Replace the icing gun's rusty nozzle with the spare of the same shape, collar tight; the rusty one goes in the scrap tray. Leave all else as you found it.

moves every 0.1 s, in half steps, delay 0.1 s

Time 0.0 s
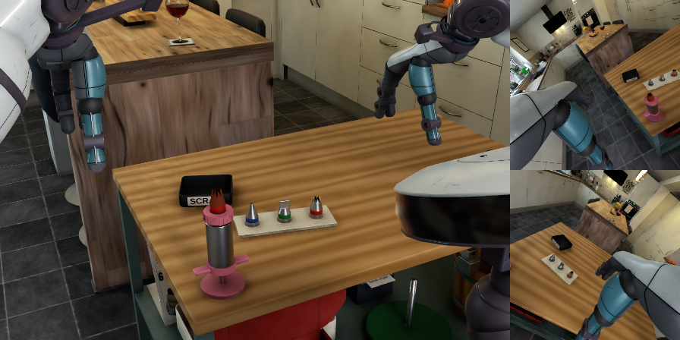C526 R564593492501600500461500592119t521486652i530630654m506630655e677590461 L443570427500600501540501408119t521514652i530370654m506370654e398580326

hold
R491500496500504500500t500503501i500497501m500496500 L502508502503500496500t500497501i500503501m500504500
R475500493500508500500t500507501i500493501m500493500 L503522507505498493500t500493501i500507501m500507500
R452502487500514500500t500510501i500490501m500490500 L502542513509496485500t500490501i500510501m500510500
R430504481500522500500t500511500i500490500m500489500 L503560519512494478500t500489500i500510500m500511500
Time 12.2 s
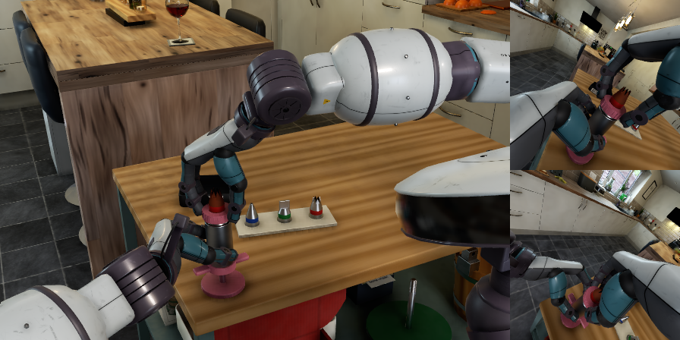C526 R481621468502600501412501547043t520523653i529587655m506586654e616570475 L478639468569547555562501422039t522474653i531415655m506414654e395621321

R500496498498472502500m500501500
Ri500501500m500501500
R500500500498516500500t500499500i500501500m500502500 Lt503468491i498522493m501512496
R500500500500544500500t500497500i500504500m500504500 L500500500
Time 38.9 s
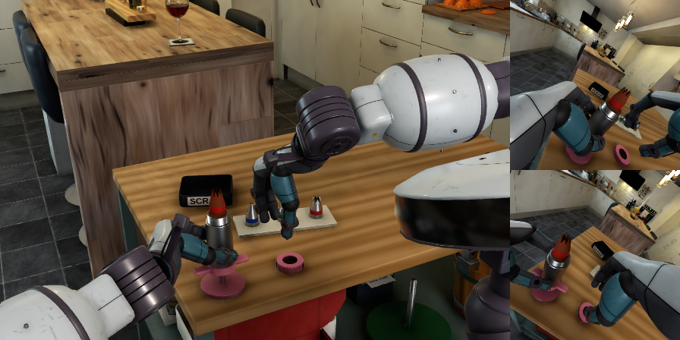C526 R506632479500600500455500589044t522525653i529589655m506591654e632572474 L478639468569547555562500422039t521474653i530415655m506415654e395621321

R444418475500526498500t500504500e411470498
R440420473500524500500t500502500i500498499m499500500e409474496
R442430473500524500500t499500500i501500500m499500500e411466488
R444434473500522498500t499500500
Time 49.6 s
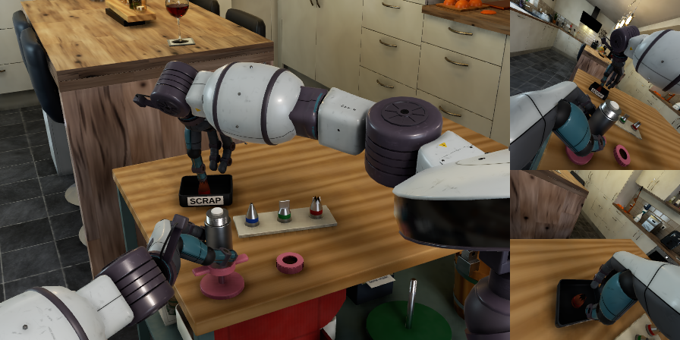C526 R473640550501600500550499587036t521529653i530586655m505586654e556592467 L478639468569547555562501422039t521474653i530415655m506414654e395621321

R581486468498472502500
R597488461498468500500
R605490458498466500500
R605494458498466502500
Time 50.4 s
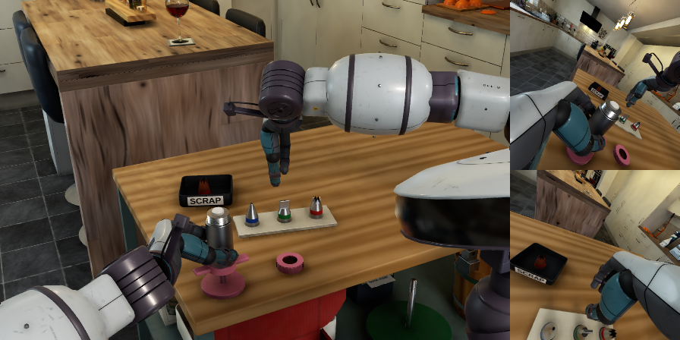C526 R511637535501600501508499600036t521529653i530586655m505586655e617586480 L478639468569547555562501422039t521474653i530415655m506414654e395621321

R594504464496470499500
R576508471498474500500
R553512479498482500500
R531512487498490500500
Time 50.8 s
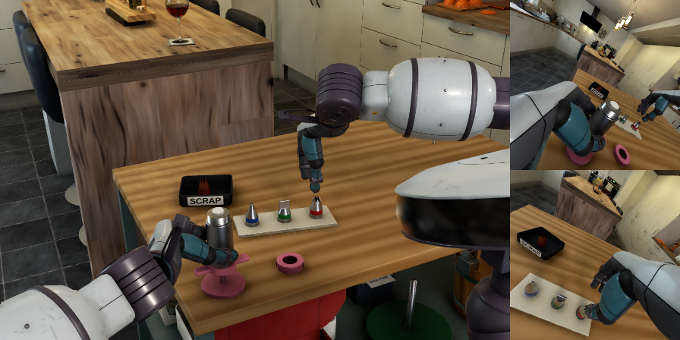C526 R529638528500600501488499599036t521529653i530586655m505586655e642589476 L478639468569547555562501422039t521474653i530415655m506414654e395621321

hold
hold
hold
R500500500
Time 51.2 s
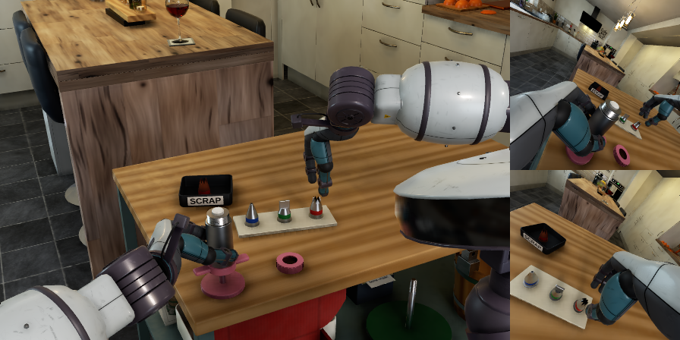C526 R531639527501600500485500599036t521529653i530586655m505586655e648590475 L478639468569547555562501422039t521474653i530415655m506414654e395621321

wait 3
R496512497
R493524495
R491540492
R493548493t500502500i500496500m500498500
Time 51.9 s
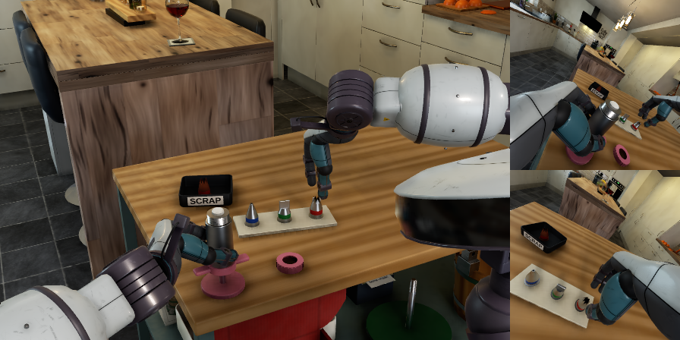C526 R531642526501600500485500599036t521529653i530586655m505586655e647591475 L478639468569547555562501422039t521474653i530415655m506414654e395621321

R495548495t500505500i500493500m500495500
R498540498t500505500e500510502
R500528500t500505500i500493499m500495500
R500520500t500504500i500493499m500495500
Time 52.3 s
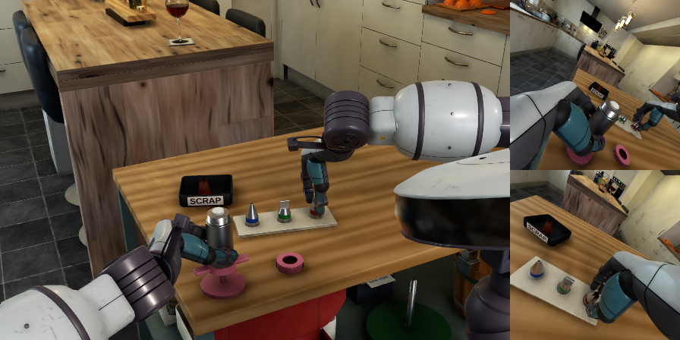C526 R530651525501600500485500599027t521533653i530581655m505582655e647594476 L478639468569547555562501422039t521474653i530415655m506415654e395621321

R500512500t500504500i500494500m500495500
Rt500499500i499500500m500495500
Ri500501500m500495500
Rm500495500
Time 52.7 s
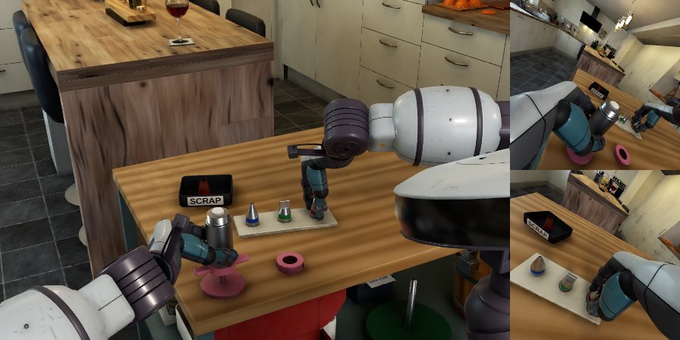C526 R529653525501600500485500599021t521535654i530576655m505576655e647595476 L478639468569547555562501422039t521474653i530415655m506414654e395621321

Rt500503500i500498500m500499500
Rt501508499i500494499m500500499
Rt501511498i500493498m501499499
hold
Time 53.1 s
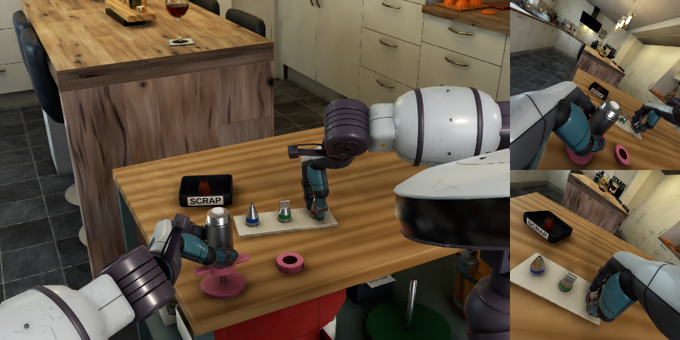C526 R530653525501600500485500599020t521535654i530576655m505574655e647595476 L478639468569547555562501422039t521474653i530415655m506414654e395621321

R500498500t501510497i499493497m500497498
R500486500i499493498
R500468500m500497499
R498446498500498500500
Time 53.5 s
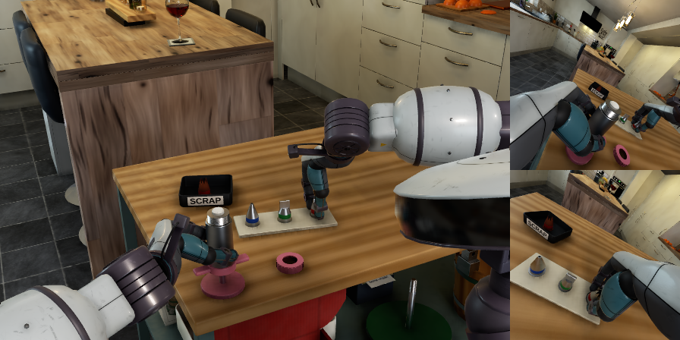C526 R530653525501600500485500599018t521536653i530576655m506574654e647595476 L478639468569547555562500422039t521474653i530415655m506415654e395621321

R497426495500496500500
R492408490500494500500
R488398486500492500500e491450492
R480394478500492500500
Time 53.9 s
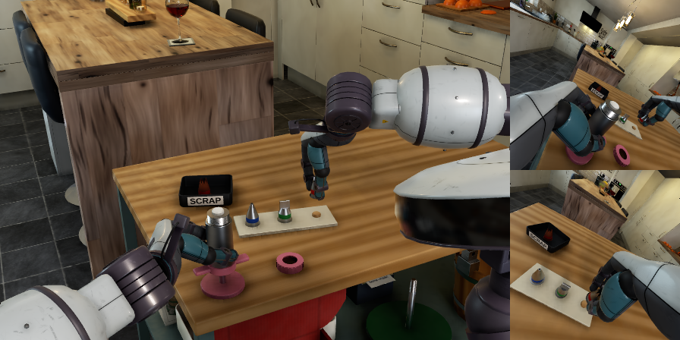C526 R529639524500600500483500599018t521536653i530576655m506574654e647590475 L478639468569547555562501422039t521474653i530415655m506414654e395621321

R475396469500492500500
R465402459498492500500
R458410452498492498500
R450422442500492498500
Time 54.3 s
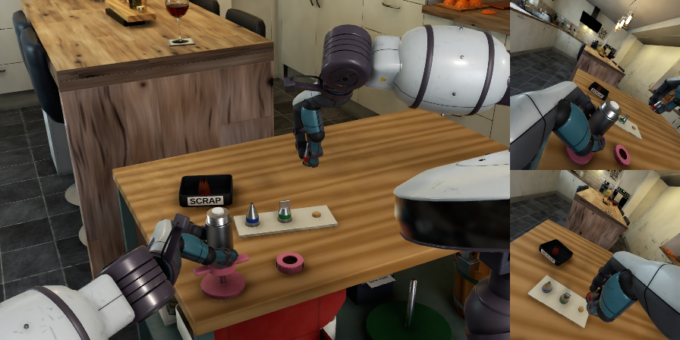C526 R524617518500600500477500597018t521536653i530576655m506574654e643580474 L478639468569547555562501422039t521474653i530415655m506414654e395621321

R445428435500492500500
R440440428500492500500e452454495
R436450425500492500500
R431466420500494500500
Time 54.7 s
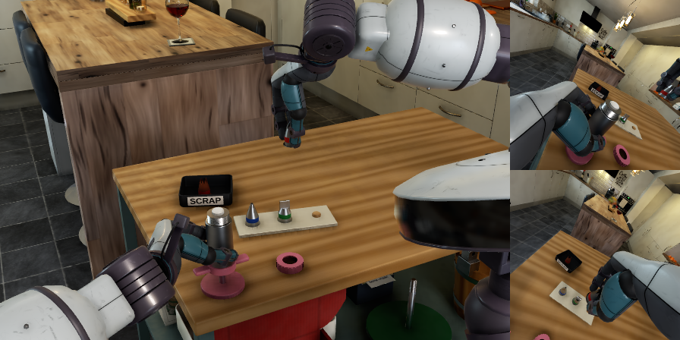C526 R513602505501600500472500596018t521536653i530576655m506574654e633571473 L478639468569547555562500422039t521474653i530415655m506414654e395621321

R430478418498494500500
R428490416498492500500
R428504416500492500500t500510498e436478496
R432522418500492500500t500509498
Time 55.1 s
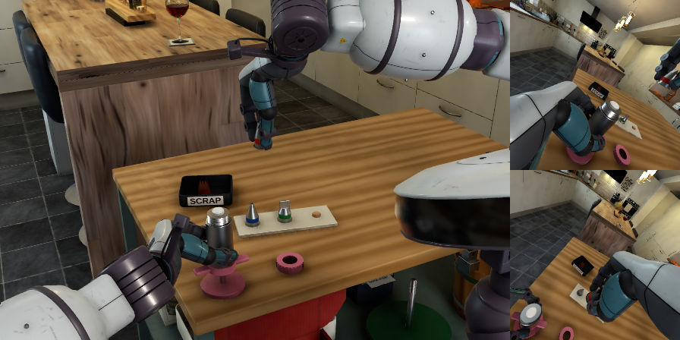C526 R499597489501600500467500594018t521536653i530576655m506574654e620564473 L478639468569547555562501422039t521474653i530415655m506414654e395621321

R436534425500492500500t500510498
R451546444498494502500t501510498
R468550464498494502500t501509498
R485546483t501510498
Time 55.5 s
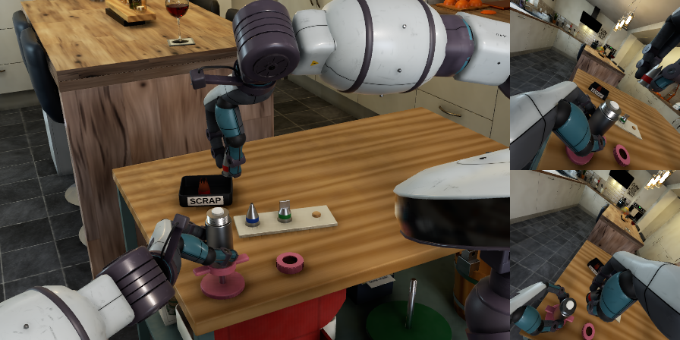C526 R486603473501600500462500593018t521536653i530576655m506574654e608563473 L478639468569547555562501422039t521474653i530415655m506414654e395621321

R494534491500498500500t501509498
R497518495
hold
hold
